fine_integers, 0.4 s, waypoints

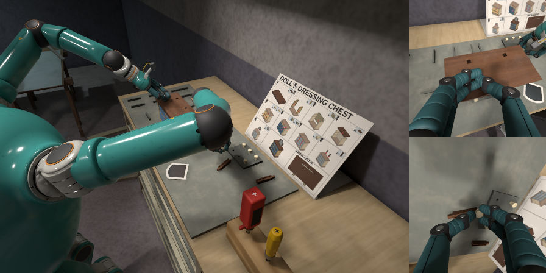R 565 -341 74, 24 -21 -95, 96 -11 27, 4, tips 0 -12 145, 12 10 146, -12 8 146. L 577 -58 198, 52 -50 -69, -69 -72 0, 0, tips 0 4 144, 12 -1 145, -12 0 145. Base. Camera -87 -716 689, 66 46 -60, 57 -82 0
56491,-34099,7381,21304,18478,633,389,0,-1170,14486,1151,1046,14630,-1152,813,14611,57747,-5801,19787,24573,-9892,10447,0,0,381,14354,1151,-77,14516,-1152,-26,14468,0,0,0

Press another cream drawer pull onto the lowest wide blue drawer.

53452,-30681,7557,14074,22542,-607,0,0,-685,14288,1152,638,14511,-1152,603,14547,57760,-5805,19695,24579,-9887,10441,8,0,-1014,13576,1151,1024,13919,-1151,1073,13905,-21,10,-4
